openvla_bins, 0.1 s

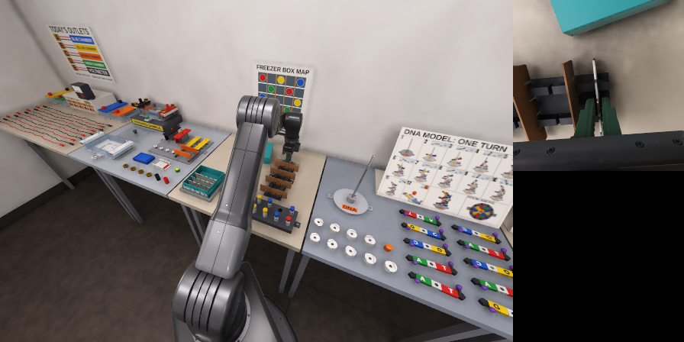R 165 -52 971, 0 74 67, 41 -61 68, 9. Base. Camera 1443, 0 -74 -67

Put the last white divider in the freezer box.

128 128 128 128 128 128 2 128 128 128
